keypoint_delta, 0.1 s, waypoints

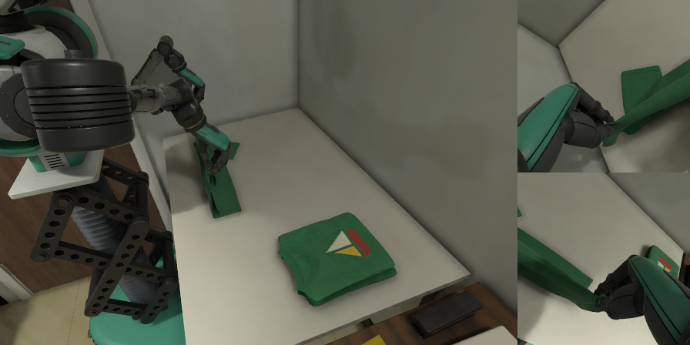R -168 457 630, -28 96 -9, 91 29 30, 0, tips 13 39 125, 22 51 126, 1 50 126, -12 47 122, -27 49 109. L -290 455 1026, -28 96 -10, -90 -30 -31, 0, tips 15 -37 125, 22 -52 126, 4 -50 125, -13 -47 122, -28 -49 109. Base. Camera 1419, -5 62 79, 100 8 0

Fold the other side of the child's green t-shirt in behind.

R501508500501500501501500501t507539479i497476488m504487493r500500500l500500500 L501508500501500501501500501t504461478i496523489m501510494r500499500l500500500 B500500500
